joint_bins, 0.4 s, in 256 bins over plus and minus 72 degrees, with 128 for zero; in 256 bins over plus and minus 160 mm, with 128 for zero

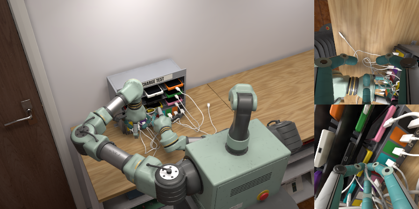R joints 42 5 -72 92 -9 -103 -66, 617 4 104, 98 -17 -11, -10 6 -99, 1, tips 0 -12 143, 6 4 145, -2 5 145. L joints 85 33 -78 100 130 -123 -36, 497 153 152, 0 0 -100, 82 57 0, 47, tips 0 32 133, 27 -16 132, -27 -16 132. Torso joints 392. Base. Camera -543 495 1253, 69 -29 -66, -42 -91 -3

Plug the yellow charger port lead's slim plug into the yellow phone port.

126 129 125 131 124 125 132 87 128 128 128 128 128 128 128 128 128 128 128 128 129 128 128 128 85 128 128 128 128 128 128 128 128 128 128 128 128 128
